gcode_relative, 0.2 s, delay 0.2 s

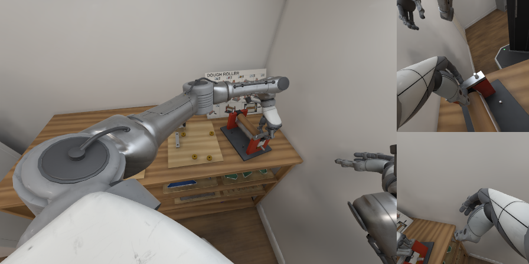R 587 -187 307, 50 50 -70, 70 -71 -1, 50, tips 13 18 134, 25 84 135, 6 84 136, -11 84 132. L 702 70 147, 0 3 -100, 51 86 2, 4, tips 17 -37 122, 19 -67 123, 7 -48 68, -11 -47 60. Base. Head 36 47. Camera 122 46 689, 55 40 -73, 59 -81 0

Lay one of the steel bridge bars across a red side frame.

T1 G91 G1 X0.0 Y0.0 Z0.0 A0.0 B0.0 C0.0 S49.5
T2 G91 G1 X0.0 Y0.0 Z0.0 A0.0 B0.0 C0.0 S0.0
